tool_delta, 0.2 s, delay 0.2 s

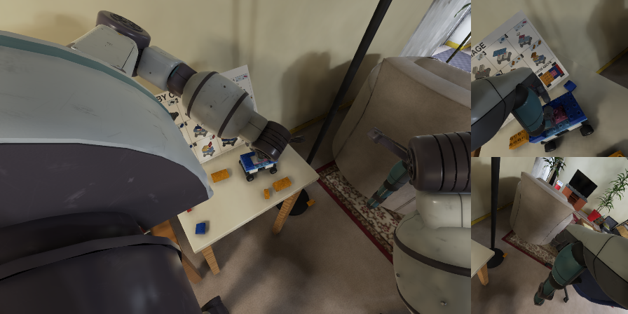R 382 458 247, 0 100 0, 85 0 52, 119, tips 21 -14 152, 30 130 154, 6 130 155. L 75 636 494, 1 100 6, 35 5 -93, 2, tips 24 -42 133, 27 -72 135, 9 -55 78. Base. Head 58 53. Camera 1458, 0 80 60, 100 0 0

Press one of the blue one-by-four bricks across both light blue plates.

R501501500i500500500m500500500 L499500515500500500498t501493497i501507497m500500500 B500500500
